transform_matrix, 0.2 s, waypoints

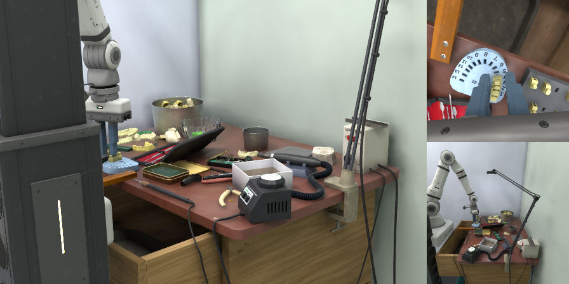R 224 -297 51, 0 0 -100, 85 52 0, 18. Base. Camera -1098 339 469, 78 -56 -27, -58 -81 -2
matrix: -0.520 0.854 -0.003 0.224 0.854 0.520 0.000 -0.297 0.001 -0.002 -1.000 0.051; gripper: 0.018
base: 0.000 0.000 0.000

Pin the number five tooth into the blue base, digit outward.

matrix: -0.695 0.719 -0.002 0.231 0.719 0.695 0.002 -0.296 0.002 0.000 -1.000 0.064; gripper: 0.021
